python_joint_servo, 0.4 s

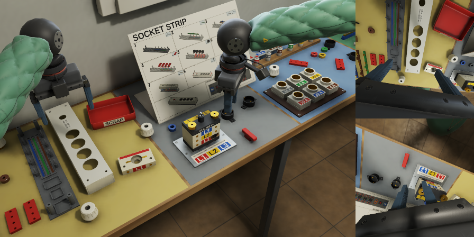R joints 131 33 -123 104 -58 76 18, 741 -115 141, 0 0 -100, -63 78 0, 36. L joints 118 43 -104 82 109 -97 38, 869 305 201, 0 0 -100, 0 -100 0, 110. Torso joints 456. Camera 148 323 747, 68 -31 -67, -46 -89 -5
right.servo_j([2.294, 0.575, -2.140, 1.813, -1.019, 1.331, 0.318])
right.gripper.move(0.036)
left.servo_j([2.052, 0.746, -1.824, 1.439, 1.899, -1.691, 0.669])
left.gripper.move(0.110)
torso.move(0.456)

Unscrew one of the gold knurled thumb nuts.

right.servo_j([2.373, 0.486, -2.259, 1.783, -0.923, 1.247, 1.043])
